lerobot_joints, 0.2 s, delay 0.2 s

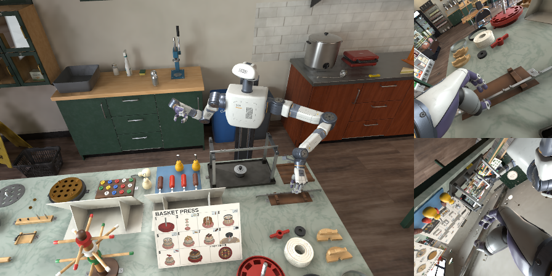R joints -30 19 84 122 133 -92 -141, 249 -460 236, 100 2 0, -2 100 -2, 36, tips 15 21 124, 24 72 125, 6 72 125, -10 40 66, -21 39 59. L joints 88 74 -103 109 49 -49 77, 568 372 61, 11 -17 -98, -94 -34 -5, 26, tips 15 -26 124, 23 -67 125, 6 -67 125, -9 -40 66, -21 -39 60. Torso joints 654. Base. Camera 1674 139 1274, -76 -21 -62, -24 97 -3
{"right_j1.pos": -30.0, "right_j2.pos": 19.3, "right_j3.pos": 84.5, "right_j4.pos": 122.4, "right_j5.pos": 133.4, "right_j6.pos": -91.6, "right_j7.pos": -141.0, "right_grip.pos": 37, "right_thumb_x.pos": 15.1, "right_thumb_y.pos": 21.4, "right_thumb_z.pos": 124.3, "right_index_x.pos": 24.1, "right_index_y.pos": 71.9, "right_index_z.pos": 125.0, "right_middle_x.pos": 6.5, "right_middle_y.pos": 72.5, "right_middle_z.pos": 125.3, "right_ring_x.pos": -9.9, "right_ring_y.pos": 40.1, "right_ring_z.pos": 66.2, "right_little_x.pos": -21.4, "right_little_y.pos": 38.7, "right_little_z.pos": 59.4, "left_j1.pos": 88.0, "left_j2.pos": 74.2, "left_j3.pos": -103.5, "left_j4.pos": 109.1, "left_j5.pos": 48.6, "left_j6.pos": -48.8, "left_j7.pos": 76.8, "left_grip.pos": 27, "left_thumb_x.pos": 14.6, "left_thumb_y.pos": -26.1, "left_thumb_z.pos": 124.3, "left_index_x.pos": 23.2, "left_index_y.pos": -67.3, "left_index_z.pos": 125.2, "left_middle_x.pos": 6.5, "left_middle_y.pos": -67.4, "left_middle_z.pos": 124.9, "left_ring_x.pos": -9.5, "left_ring_y.pos": -40.4, "left_ring_z.pos": 65.7, "left_little_x.pos": -21.0, "left_little_y.pos": -39.1, "left_little_z.pos": 59.6, "t1.pos": 653.6, "forward.pos": 0.0, "left.pos": 0.0, "turn_left.pos": 0.0}

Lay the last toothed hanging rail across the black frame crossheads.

{"right_j1.pos": -30.1, "right_j2.pos": 19.4, "right_j3.pos": 84.6, "right_j4.pos": 122.5, "right_j5.pos": 133.5, "right_j6.pos": -91.5, "right_j7.pos": -140.9, "right_grip.pos": 37, "right_thumb_x.pos": 14.9, "right_thumb_y.pos": 21.5, "right_thumb_z.pos": 124.3, "right_index_x.pos": 24.1, "right_index_y.pos": 71.8, "right_index_z.pos": 125.0, "right_middle_x.pos": 6.4, "right_middle_y.pos": 73.2, "right_middle_z.pos": 125.2, "right_ring_x.pos": -10.0, "right_ring_y.pos": 40.1, "right_ring_z.pos": 66.1, "right_little_x.pos": -21.1, "right_little_y.pos": 38.7, "right_little_z.pos": 59.6, "left_j1.pos": 87.5, "left_j2.pos": 72.0, "left_j3.pos": -107.5, "left_j4.pos": 107.7, "left_j5.pos": 43.9, "left_j6.pos": -46.4, "left_j7.pos": 81.6, "left_grip.pos": 21, "left_thumb_x.pos": 14.8, "left_thumb_y.pos": -28.8, "left_thumb_z.pos": 124.3, "left_index_x.pos": 23.2, "left_index_y.pos": -66.3, "left_index_z.pos": 125.2, "left_middle_x.pos": 6.5, "left_middle_y.pos": -66.4, "left_middle_z.pos": 124.9, "left_ring_x.pos": -10.5, "left_ring_y.pos": -40.4, "left_ring_z.pos": 65.7, "left_little_x.pos": -21.0, "left_little_y.pos": -39.1, "left_little_z.pos": 58.6, "t1.pos": 652.9, "forward.pos": -0.1, "left.pos": 0.2, "turn_left.pos": 0.0}
